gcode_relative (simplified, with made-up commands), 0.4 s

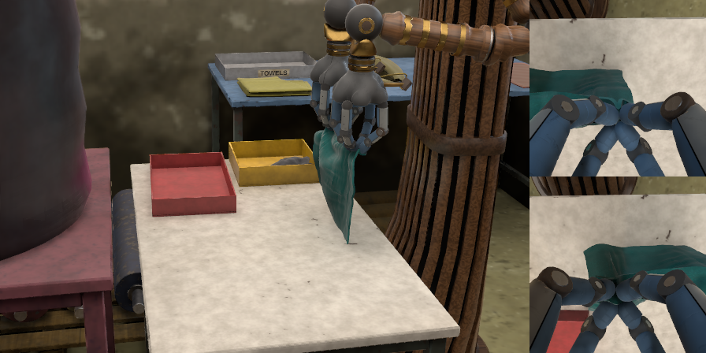R 264 208 267, 0 0 -100, 63 77 0, 11, tips 0 -17 174, 14 -2 172, -1 13 172, -13 0 172. L 244 383 267, 0 0 -100, -78 63 0, 8, tips 0 15 174, 13 1 173, -3 -13 173, -8 0 170. Base. Camera 603 2006 808, -8 -93 -35, -100 9 1

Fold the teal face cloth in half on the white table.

T1 G91 G1 X-21.6 Y-5.6 Z-8.5 A0.0 B0.0 C0.0 S0.0
T2 G91 G1 X-20.5 Y-5.8 Z-8.7 A0.0 B0.0 C0.0 S0.0
